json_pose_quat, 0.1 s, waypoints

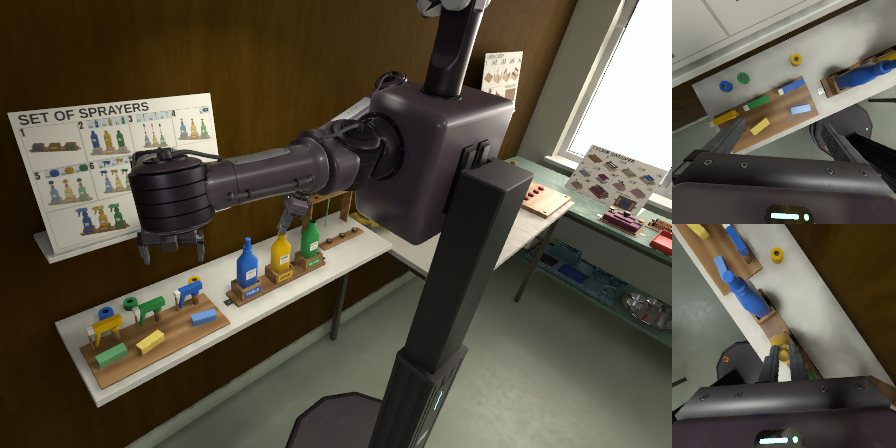R 434 53 1001, 17 28 -94, 86 -51 0, 13. L 423 397 1051, 23 -13 -96, -50 -87 0, 110. Base. Camera -351 731 1691, 55 -65 -53, -70 -70 13
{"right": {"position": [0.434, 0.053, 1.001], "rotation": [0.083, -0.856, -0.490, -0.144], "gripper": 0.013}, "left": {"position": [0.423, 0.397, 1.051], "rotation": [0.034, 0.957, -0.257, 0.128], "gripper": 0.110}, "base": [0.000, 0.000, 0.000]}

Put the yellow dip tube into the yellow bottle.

{"right": {"position": [0.434, 0.052, 1.000], "rotation": [0.083, -0.856, -0.490, -0.145], "gripper": 0.030}, "left": {"position": [0.423, 0.397, 1.050], "rotation": [0.035, 0.958, -0.255, 0.126]}}
